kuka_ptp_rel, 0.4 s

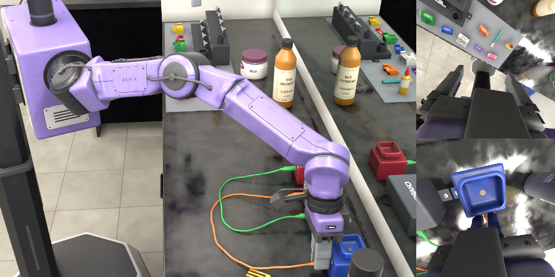R joints 121 41 -45 46 36 -75 -18, 402 -770 35, -6 -16 -98, -35 -92 17, 13. L joints 160 0 34 77 22 -105 66, 477 52 305, 0 0 -100, 0 -100 0, 94. Torso joints 686. Base. Camera -101 -1347 817, 34 76 -56, 91 -42 -1

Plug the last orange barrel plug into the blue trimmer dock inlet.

R: PTP_REL {A1 0.41, A2 -0.15, A3 -0.25, A4 0.34, A5 -0.07, A6 0.01, A7 -0.05}
R: GRIP(26.8)
L: PTP_REL {A1 -0.05, A2 -0.07, A3 0.02, A4 -0.10, A5 0.03, A6 -0.04, A7 0.04}
